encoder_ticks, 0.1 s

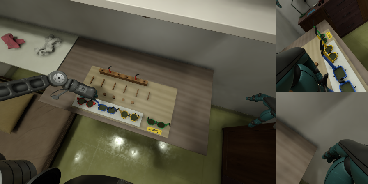R joints 72 98 -77 128 -113 54 -142, 449 -409 341, 0 0 -100, 100 0 0, 96, tips 15 -12 123, 21 106 124, 4 106 125, -13 107 122. L joints 82 89 -117 114 122 -44 -87, 337 339 155, 2 -4 -100, -9 100 -4, 0, tips 15 -37 125, 17 -52 126, 7 -44 65, -10 -42 57. Torso joints 463. Base. Head 17 69. Camera 213 17 821, 35 11 -93, 30 -96 0
2872,3165,1170,3504,765,2661,435,96,15,-12,123,21,106,124,4,106,125,-13,107,122,2977,3063,718,3348,3433,1550,1059,0,15,-37,125,17,-52,126,7,-44,65,-10,-42,57,463,0,0,2048,2244,2831

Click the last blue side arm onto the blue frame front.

2872,3165,1170,3505,765,2661,435,96,15,-12,123,21,106,124,4,106,125,-13,107,122,2974,3063,716,3347,3434,1553,1057,0,17,-47,122,17,-49,123,7,-44,65,-10,-42,57,463,0,0,2048,2244,2831
